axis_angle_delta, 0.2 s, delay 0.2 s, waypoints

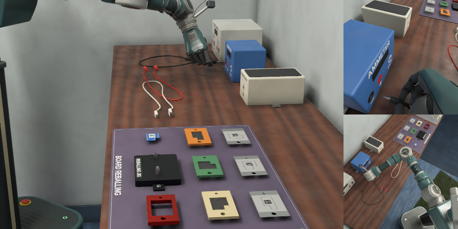R 377 -622 31, 38 -28 -88, -82 -55 -17, 0, tips 18 35 106, 19 57 108, 7 44 65, -10 42 58, -22 41 53. Base. Camera -1244 -1471 536, 79 49 -35, 53 -85 0

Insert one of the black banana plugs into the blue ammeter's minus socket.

position: 0.2 -0.2 -0.1; rotation: -0.19 -0.17 -0.97 0.8; gripper: 0.0; thumb: 0.1 0.3 -0.2; index: 0.0 -0.2 -0.1; middle: 0.0 0.0 -0.1; ring: 0.0 0.1 -0.1; little: 0.0 0.1 -0.1
base: 0.0 0.0 0.0
